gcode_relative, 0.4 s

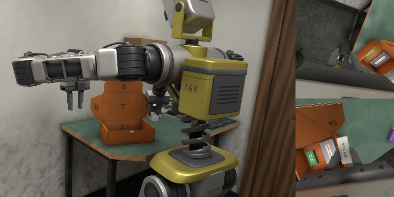R 403 -150 925, 33 -9 -94, -29 -96 -1, 34. L 452 232 977, -1 -1 -100, 23 -97 1, 36. Base. Camera -542 572 1257, 79 -57 -21, -57 -82 8

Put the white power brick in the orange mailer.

T1 G91 G1 X17.6 Y86.1 Z0.3 A-0.3 B-0.5 C3.4 S29.3
